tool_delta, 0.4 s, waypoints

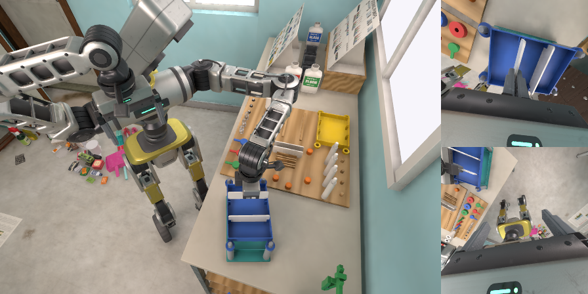R -216 430 402, 0 100 0, -85 0 -52, 110. L 62 723 374, 0 100 0, -1 0 -100, 3. Base. Camera 929, -3 78 62, 100 4 0

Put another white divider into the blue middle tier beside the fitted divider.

R500500500 L500500514500500502497 B500500500
